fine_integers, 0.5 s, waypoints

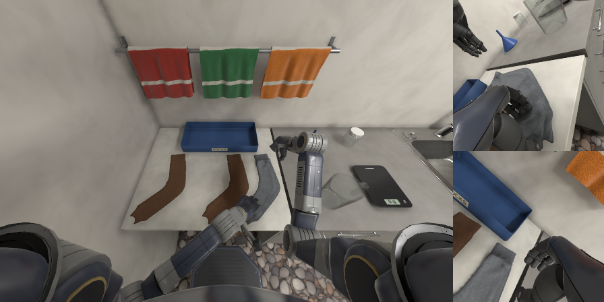R 529 -240 422, 0 0 -100, 100 8 0, 41, tips 15 19 124, 21 75 126, 4 75 126, -13 75 122, -28 78 109. L 297 -101 305, 8 -7 -99, -72 69 -10, 50, tips 15 -14 124, 21 -79 125, 4 -79 125, -13 -80 121, -28 -82 110. Base. Head 0 52. Camera 108 -1 985, 62 0 -79, 0 -100 0
52870,-24024,42173,21244,23120,-9,4147,1458,1894,12428,2070,7548,12568,354,7534,12569,-1261,7532,12187,-2780,7774,10918,29668,-10053,30472,-12179,28451,-1471,4991,1489,-1435,12414,2109,-7923,12524,428,-7929,12502,-1290,-7968,12148,-2792,-8179,10965,0,0,0,6,9058

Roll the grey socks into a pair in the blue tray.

52883,-24028,42163,21245,23120,-9,4099,1533,1956,12417,2075,7565,12571,350,7529,12572,-1258,7548,12191,-2771,7780,10915,29758,-10031,29114,-12186,28438,-1499,4975,1499,-1480,12478,2104,-7892,12591,353,-7908,12574,-1287,-7924,12145,-2794,-8195,10963,16,20,1,10,9058
